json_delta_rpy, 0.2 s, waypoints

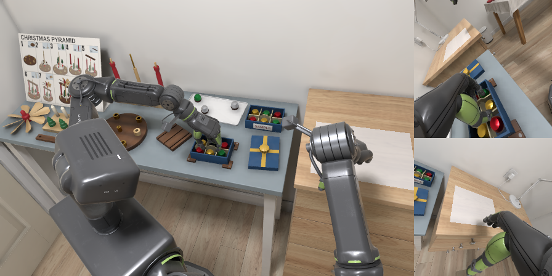R 475 -290 227, 0 0 -100, 100 0 0, 96, tips 15 -12 123, 21 106 124, 4 106 125, -13 107 122, -28 104 102. L 429 114 51, 1 -3 -100, -46 89 -3, 21, tips 15 -21 124, 15 -71 126, 6 -43 73, -10 -41 64, -21 -39 58. Base. Camera -12 -449 848, 42 55 -72, 71 -69 -11

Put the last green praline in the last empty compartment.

{"right": {"position": {"x": -0.1, "y": -0.2, "z": 0.2}, "rotation": {"roll": 0.0, "pitch": -0.1, "yaw": 0.0}}, "left": {"position": {"x": 5.0, "y": 8.4, "z": 18.0}, "rotation": {"roll": 0.0, "pitch": 0.1, "yaw": 2.5}, "grip": 0.24, "thumb": {"thumb_x": 0.2, "thumb_y": 0.1, "thumb_z": 0.0}, "index": {"index_x": -1.0, "index_y": -1.7, "index_z": 0.0}, "middle": {"middle_x": 0.0, "middle_y": 0.1, "middle_z": 0.7}, "ring": {"ring_x": 0.0, "ring_y": 0.0, "ring_z": 1.1}, "little": {"little_x": 0.1, "little_y": 0.0, "little_z": 0.9}}, "base": {"forward": -0.1, "left": 0.1, "turn_left": 0.0}}
